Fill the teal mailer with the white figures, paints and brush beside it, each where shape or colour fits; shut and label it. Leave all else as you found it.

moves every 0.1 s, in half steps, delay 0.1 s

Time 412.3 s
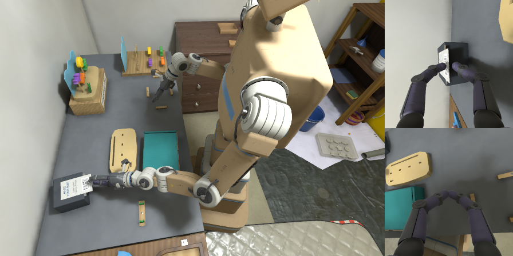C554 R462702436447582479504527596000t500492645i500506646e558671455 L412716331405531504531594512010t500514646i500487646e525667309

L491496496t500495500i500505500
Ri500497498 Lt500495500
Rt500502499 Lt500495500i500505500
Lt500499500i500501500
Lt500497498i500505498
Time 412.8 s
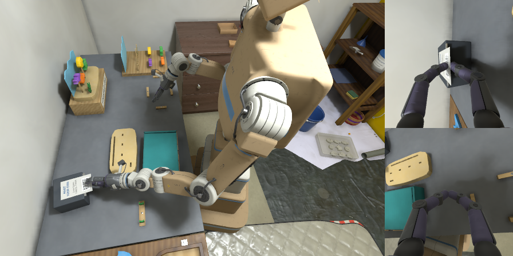C554 R463702436447582479504527596000t500492645i500506646e558671455 L410716330405531504532594512000t500508646i500492647e522666310

hold
Lt500495498i500506497
Li500506498
hold
hold
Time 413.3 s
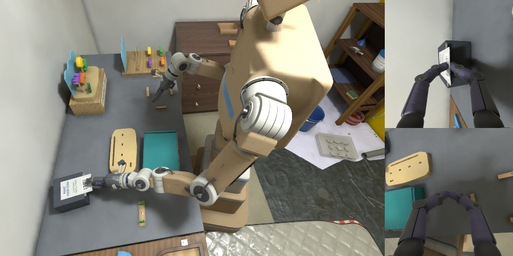C554 R462702436447582479504527596000t500492645i500506646e558671455 L410716330405531504532594512000t500507646i500492646e522666310

hold
L504484503t500497499
L504470503
L508454503
L513442507t500496498
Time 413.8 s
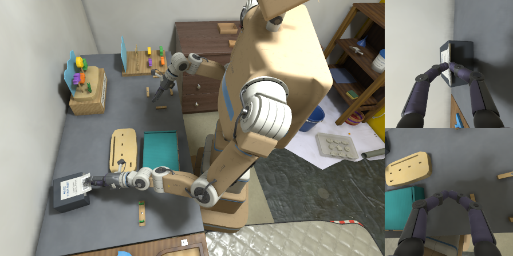C554 R462702436447582479504527596000t500492645i500506646e558671455 L410714330405532504532594512000t500507646i500493647e523666308

L519434511
L523436518500502500500e513494469
L530444532500506500500
L537456546500508500500
L548470563499510498500
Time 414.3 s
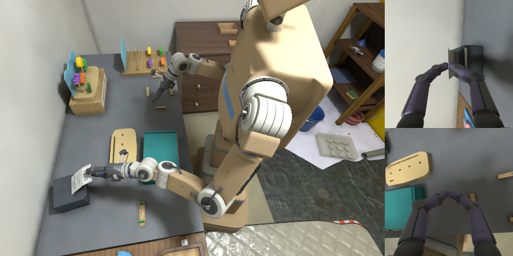C554 R463702436447582479504527596000t500492645i500506646e558671455 L415699334406532506533594511000t500507646i500493647e528665300

L553482576499514498500
L553488581499516498500
L556490582499516498500
L556488582499516498500
L556490582499516498500
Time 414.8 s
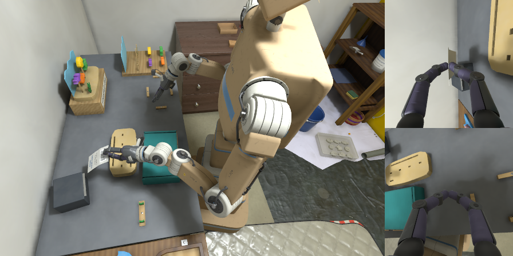C554 R463702436447582479504527596000t500492645i500506646e558671455 L429694353408534517536593506000t500507646i500493647e535667302

L554490583502516499500
L553490581500516500500e513508525
L554490578500514500500e511508526
L554490578501514502500
L551492573501516502500
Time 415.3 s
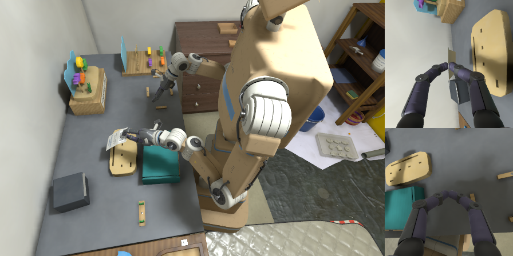C554 R463702436447582479504527596000t500492645i500506646e558671455 L443692375411536530538593501000t500507646i500493647e539670309

L546492568501514502500
L543494561501512502500
L541498558501512502500
L537498555501512502500
L536498553501510502500
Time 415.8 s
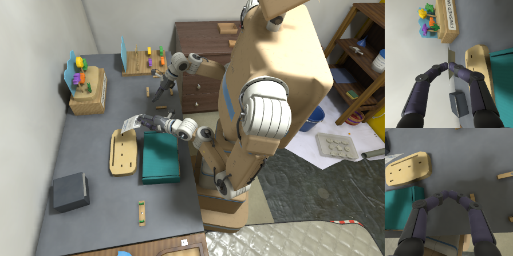C554 R463702437447582479504527596000t500492645i500506646e558671455 L455691393415534541536593497000t500507646i500493647e544672317

L535498551501510502500
L535498550502510504500
L529498539502508504500
L522498529501506502500
L513498516
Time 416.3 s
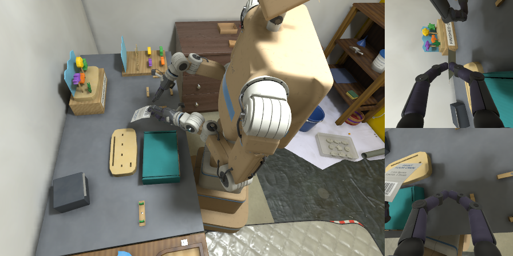C554 R463702437447582479504527596000t500492645i500506646e558671455 L464691407418532548533594495000t500507646i500493647e547673323

hold
hold
hold
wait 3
L501498497
hold
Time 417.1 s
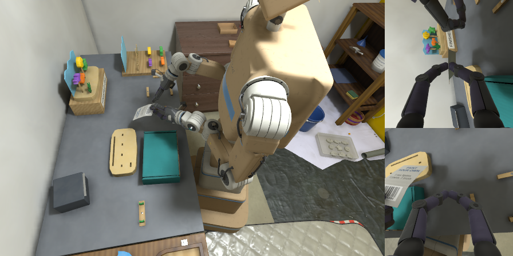C554 R463702437447582479504527596000t500492645i500506646e558671455 L465691409419531550533594495000t500507646i500493647e547673324

hold
hold
B497501505
B489506518
B479511536
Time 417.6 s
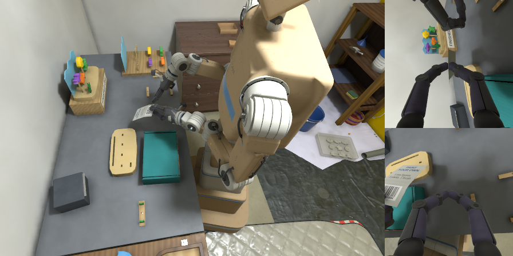C554 R463702435448582478503527596000t500492645i500506646e558671455 L465692407419531549533594495000t500507646i500493647e548673324

B470515551
B465517559
B465517559
B470515552
B478511537
